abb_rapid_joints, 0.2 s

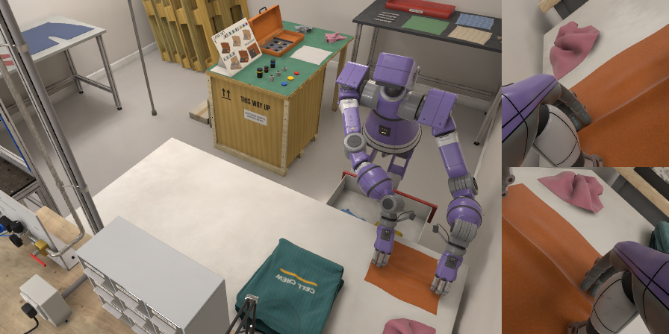R joints 95 -23 -87 35 37 -56 58, 591 219 815, 0 0 -100, 98 22 0, 43, tips 15 17 124, 20 77 125, 4 75 125, -12 76 122. L joints 53 38 -4 77 38 -66 -1, 589 419 815, 1 0 -100, -100 -7 -1, 44, tips 15 -17 125, 21 -76 126, 4 -76 125, -13 -76 122. Torso joints 414. Base. Camera 1580 289 2067, -62 -42 -67, -55 83 -2
T_ROB_R: MoveAbsJ [94.9,-22.6,-87.2,34.9,36.9,-56.3,58.5], vmax, fine, tool0;
T_ROB_R: g_MoveTo 43.5;
T_ROB_R: Set_thumb [14.9,17.4,124.3];
T_ROB_R: Set_index [20.5,76.8,125.3];
T_ROB_R: Set_middle [3.8,75.1,125.1];
T_ROB_R: Set_ring [-12.1,75.8,122.0];
T_ROB_L: MoveAbsJ [53.0,38.5,-4.1,77.1,38.1,-65.6,-1.2], vmax, fine, tool0;
T_ROB_L: g_MoveTo 43.5;
T_ROB_L: Set_thumb [14.7,-17.3,124.5];
T_ROB_L: Set_index [20.9,-75.9,125.6];
T_ROB_L: Set_middle [3.8,-75.7,125.2];
T_ROB_L: Set_ring [-12.9,-75.9,121.6];
Set_torso [413.9];
Set_base [0.0,0.0,0.0];

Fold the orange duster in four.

T_ROB_R: MoveAbsJ [94.6,-23.1,-87.3,33.5,37.0,-55.7,58.1], vmax, fine, tool0;
T_ROB_R: g_MoveTo 28.6;
T_ROB_R: Set_thumb [15.5,30.1,122.8];
T_ROB_R: Set_index [20.5,68.0,124.8];
T_ROB_R: Set_middle [3.8,72.1,125.0];
T_ROB_R: Set_ring [-12.1,68.9,122.0];
T_ROB_L: MoveAbsJ [53.1,38.3,-4.3,76.4,38.1,-65.3,-1.5], vmax, fine, tool0;
T_ROB_L: g_MoveTo 30.2;
T_ROB_L: Set_thumb [15.7,-29.5,123.0];
T_ROB_L: Set_index [20.9,-70.3,124.6];
T_ROB_L: Set_middle [3.8,-72.6,125.1];
T_ROB_L: Set_ring [-12.9,-70.0,121.6];
Set_base [0.1,0.0,0.0];
